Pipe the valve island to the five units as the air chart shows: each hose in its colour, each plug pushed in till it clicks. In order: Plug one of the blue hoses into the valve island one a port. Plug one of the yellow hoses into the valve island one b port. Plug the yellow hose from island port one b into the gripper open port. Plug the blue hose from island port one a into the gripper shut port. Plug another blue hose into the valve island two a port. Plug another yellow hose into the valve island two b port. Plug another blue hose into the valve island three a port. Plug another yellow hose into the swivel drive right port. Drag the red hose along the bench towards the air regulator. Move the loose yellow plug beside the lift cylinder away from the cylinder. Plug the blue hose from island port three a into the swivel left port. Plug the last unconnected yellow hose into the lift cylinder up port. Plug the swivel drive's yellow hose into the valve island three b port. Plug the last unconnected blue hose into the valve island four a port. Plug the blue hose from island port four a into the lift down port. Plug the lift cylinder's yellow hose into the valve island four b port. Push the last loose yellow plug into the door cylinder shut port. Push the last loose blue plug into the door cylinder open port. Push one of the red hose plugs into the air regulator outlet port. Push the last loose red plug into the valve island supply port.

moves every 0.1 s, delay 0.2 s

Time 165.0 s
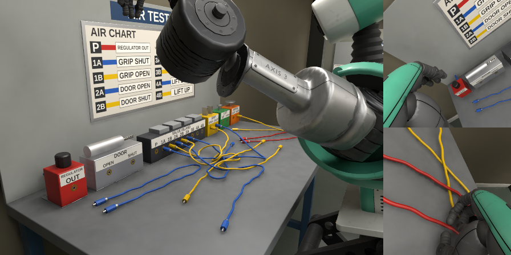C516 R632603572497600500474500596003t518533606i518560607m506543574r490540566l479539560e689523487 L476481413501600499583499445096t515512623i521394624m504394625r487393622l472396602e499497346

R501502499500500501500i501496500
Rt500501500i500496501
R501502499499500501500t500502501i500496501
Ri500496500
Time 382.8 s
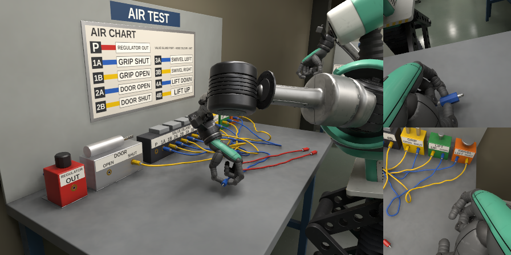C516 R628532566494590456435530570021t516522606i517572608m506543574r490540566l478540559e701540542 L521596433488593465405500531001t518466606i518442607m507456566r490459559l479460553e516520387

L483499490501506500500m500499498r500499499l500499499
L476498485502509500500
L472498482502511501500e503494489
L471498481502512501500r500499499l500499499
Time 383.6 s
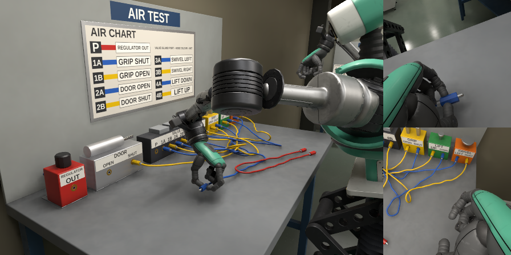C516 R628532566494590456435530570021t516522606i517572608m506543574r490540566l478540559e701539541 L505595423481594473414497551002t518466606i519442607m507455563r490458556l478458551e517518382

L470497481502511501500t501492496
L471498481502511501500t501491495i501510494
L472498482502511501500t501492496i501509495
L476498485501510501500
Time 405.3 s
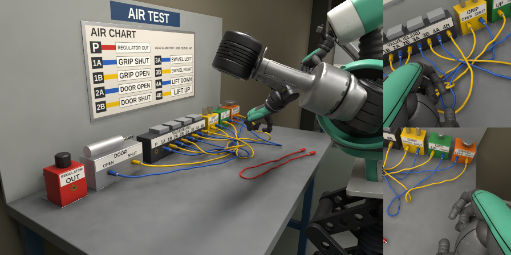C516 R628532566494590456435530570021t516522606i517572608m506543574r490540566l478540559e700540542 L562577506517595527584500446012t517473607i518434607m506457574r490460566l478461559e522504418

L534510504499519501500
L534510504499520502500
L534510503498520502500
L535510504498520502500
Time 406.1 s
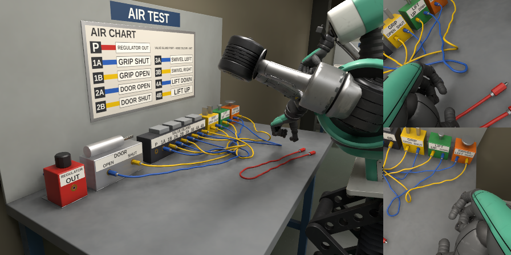C516 R628532566494590456435530570021t516522606i517572608m506543574r490540566l478540559e701539541 L591586508524597511542500409012t517473607i518434607m506457574r490460566l478461559e528506432

L524513503
L512508501
L504503500
hold
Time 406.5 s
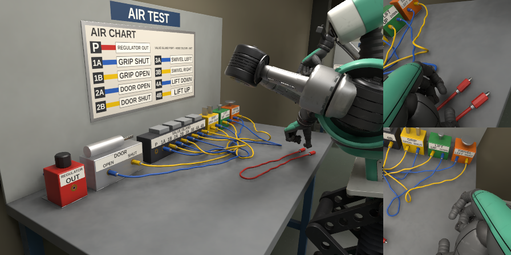C516 R628532566494590456435530570021t516522606i517572608m506543574r490540566l478540559e701539541 L604592509524597508532500405012t517473607i518434607m506457574r490460566l478461559e533512443

hold
L507502500501499497500t500499500
L514506500502498494500e498520504
L519509500503497491500e496535504
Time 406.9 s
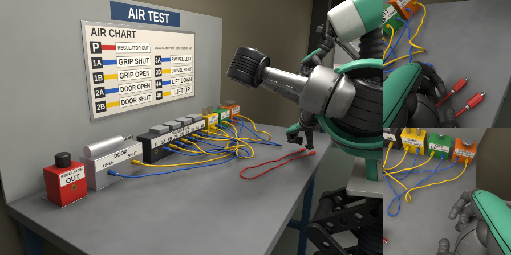C516 R628532566494590456435530570021t516522606i517572608m506543574r490540566l478540559e701539541 L606593509524597508532500405012t517473607i518434607m506457574r490460566l478461559e534512444

L521511501504496490500e496544503
L516513501503496492500e498543501
L510516500502498496500e500532500
L504515499e500522499
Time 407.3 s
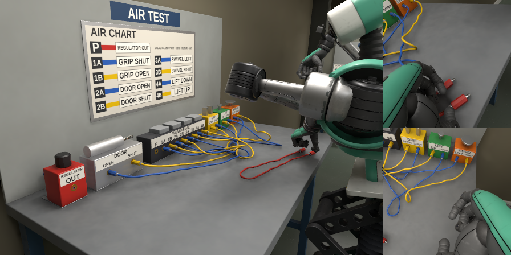C516 R628532566494590456435530570021t516522606i517572608m506543574r490540566l478540559e701540542 L613597510534593513536500407012t517472607i518434607m506457574r490460566l478461559e533525446

L501511500e500516498
L499506500
hold
hold
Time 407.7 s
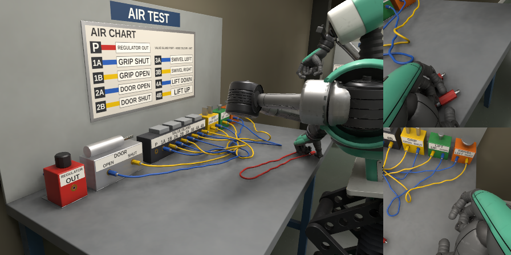C516 R628532566494590456435530570021t516522606i517572608m506543574r490540566l478540559e701539541 L616602510537592515538500407012t517472607i518434607m506457574r490460566l478461559e533535446

hold
L500500500500500499500t500496500i501505500
L500500500501500499500
L500500500501500499500i500505500
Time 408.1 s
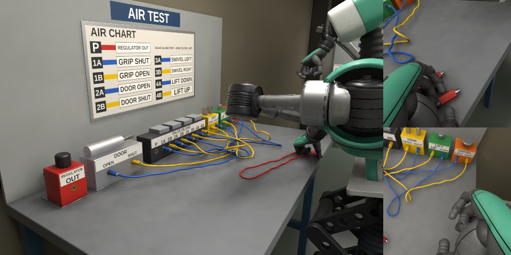C516 R628532566494590456435530570021t516522606i517572608m506543574r490540566l478540559e701539541 L616603510537592515538500407011t518472606i518434607m506457574r490460566l478461559e533536445

Lt500498500i500505500
L500500500500500499500i500505500
Lt500498500i501505500
Lt500498498i501504498
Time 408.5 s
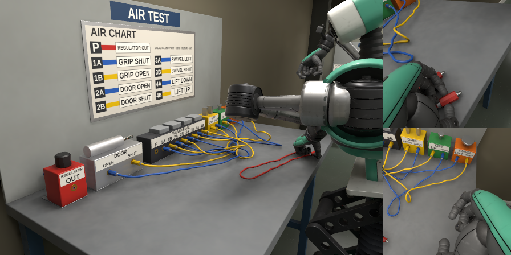C516 R628532566494590456435530570021t516522606i517572608m506543574r490540566l478540559e701539541 L616603510538591516538500407005t518468606i518439608m506457574r490460566l478461559e532536445

L500499500501500499500t501488493i502512492m500499498r500500498l501500498
L500495500t502479487i504519486m501500497r500500497
L500491500t502483491i504516490m501500497l501500497
L500484500t502487494i503513493m500500497r500500497
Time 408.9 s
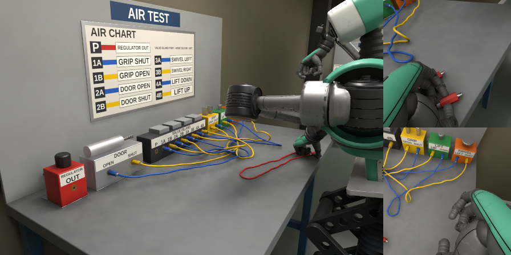C516 R628532566494590456435530570021t516522606i517572608m506543574r490540566l478540559e701539541 L616603510539591516538500407002t518466605i518442607m506457573r490460566l479461559e532537444

L501480500t501490497i502510496m500500497r500500497l501500498
L501480499t501490496i502510495m500500497r500500497l500500498
L500484499m500500497r500500497l500500498
L500491500
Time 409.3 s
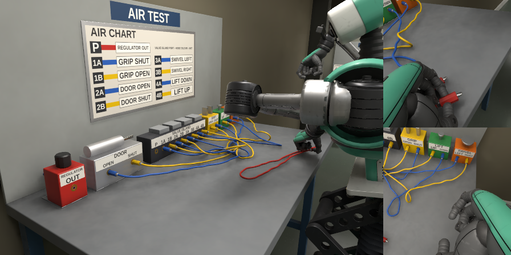C516 R628532566494590456435530570021t516522606i517572608m506543574r490540566l478540559e701539541 L616597510540590517538500408001t518465605i518442607m506457569r490460562l479460556e531534444

L500497500m500500497r500499497l500499498
hold
hold
Lm500499498r499499499l500499498
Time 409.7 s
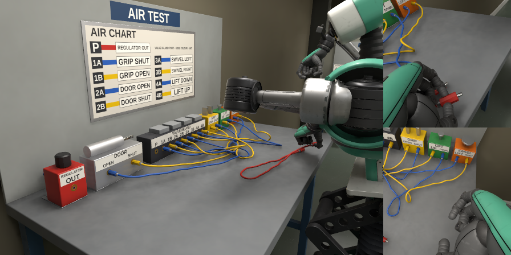C516 R628532566494590456435530570021t516522606i517572608m506543574r490540566l478540559e701539541 L616593510540590517538500407001t518465606i518442608m506457566r490460559l479460554e531531444

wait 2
Lm500499500r500499499
hold
L499498501499499500500
L492491505499498501500
L483481511499496502500
L472472516499493503500
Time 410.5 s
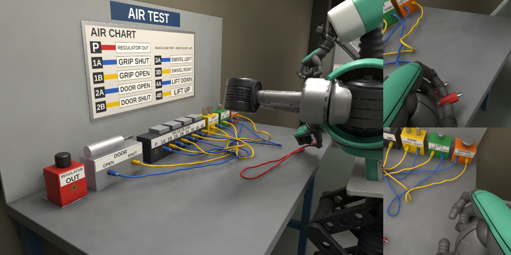C516 R628532566494590456435530570021t516522606i517572608m506543574r490540566l478540559e701539541 L616593510540590517538500407002t518465606i518442608m507455563r490458556l478459551e531531444

L464467518498490503500
L460468515498486503500
L458471510499483502500
L459476505500481501500t502489495i503512493r500499499
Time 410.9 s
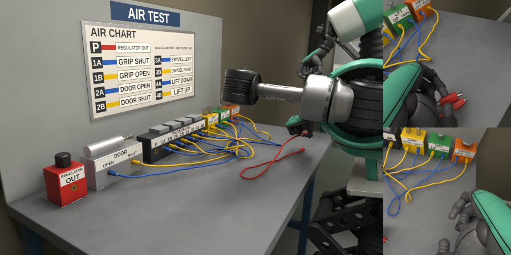C516 R628532566494590456435530570021t516522606i517572608m506543574r490540566l478540559e701539541 L605583516535592518547500412002t518465606i518442608m507455563r490458556l478459551e529524441

L461479502500480500500
L462481501500480500500t502488494i500513491
L462482501500480500500t503485492i495514490
L463483500500481501500t504483491i496516489
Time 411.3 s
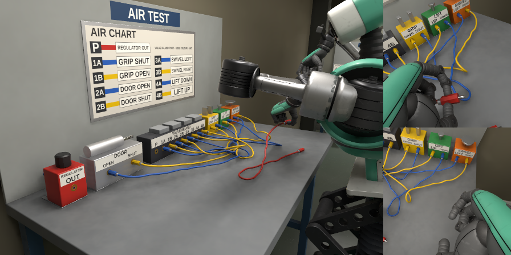C516 R628532566494590456435530570021t516522606i517572608m506543574r490540566l478540559e701539541 L588573519528593525568500427001t517465606i527444608m507455563r490457556l478459551e526518435

L463483500500481501500t504481489i501519487
L463483498500480500500t504483490i503516489
L462483496500480500500t504483491i503516490m500500499
L461485492500480500500t503488494i502512493r500499499l500499499
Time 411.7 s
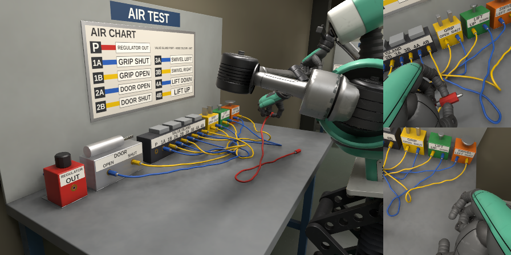C516 R628532566494590456435530570021t516522606i517572608m506543574r490540566l478540559e701539541 L572565520519593532586500448001t518465606i519443607m507455563r490457556l478459551e525514431

L460486488500480500500
L460488482500481500500t501489495i502511494
L458488478500481501500t501486493i500514491l500500501
L457490474500480501500t501489494i498512492
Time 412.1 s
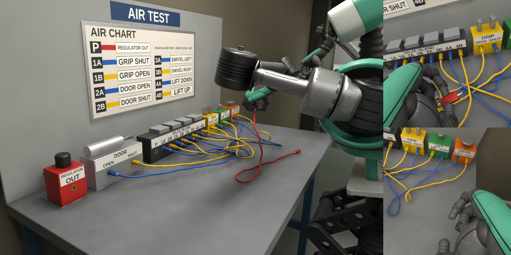C516 R628532566494590456435530570021t516522606i517572608m506543574r490540566l478540559e701539541 L556559517510593536597499475002t519466606i522443608m507455562r490457555l478458550e523512427

L456491472499480500500r500500501
L456492471499480500500t503486493i501514491
L456491470500480500500t503484492i499516489
L456491469500480500500t504481490i501518487m500500501e496495474
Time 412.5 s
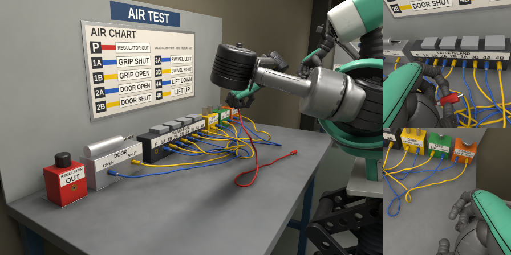C516 R628532566494590456435530570021t516522606i517572608m506543574r490540566l478540559e701539541 L540556508500593538600500499001t518466606i522443608m507455562r490456555l478458551e520510417

L455491469500480500500t503479488i504519487e500488474
L455494468499481500500t503477486i505521485e501488475
L456495467500482501500t502480488i504519487
L458500464500483501500m500500499
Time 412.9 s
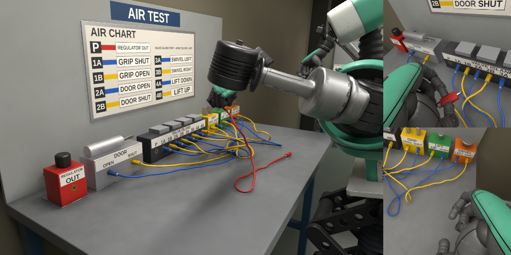C516 R628532566494590456435530570021t516522606i517572608m506543574r490540566l478540559e700540542 L519552494489593536595499531001t520465606i519443607m507455563r490456556l478458551e518508406

L459503461500484500500t501485492i503515490r499500499
L460507460499485500500t501489495i502512493l501500499
L462510459499487500500t501491496i502510494
L464512458500488500500t501489495i501512493
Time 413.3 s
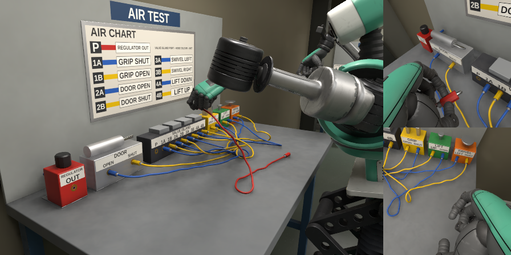C516 R628532566494590456435530570021t516522606i517572608m506543574r490540566l478540559e701540542 L500551480480593532585500553001t520465605i519443607m507455562r490457556l478458551e518508395

L466514457500489500500t501490495i498511493
L466515457500489500500r500500501l500500501
L466514458500489500500i502510494m500500501
L465514458499490501500e506508476
